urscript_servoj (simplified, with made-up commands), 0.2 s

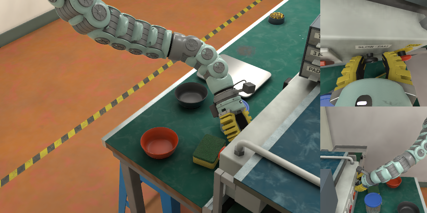R joints -40 11 -20 8 -88 -19 55, 520 393 851, 76 17 -62, 49 -78 39, 40. Torso joints 686. Camera 1172 78 1586, -74 12 -66, 21 98 -7
servoj([-0.6977, 0.1834, -0.3458, 0.1418, -1.5428, -0.3379, 0.9641])
rq_move(138)
set_torso([0.686])

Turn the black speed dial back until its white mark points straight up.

servoj([-0.7020, 0.1841, -0.3419, 0.1388, -1.5394, -0.3386, 0.9707])
rq_move(21)
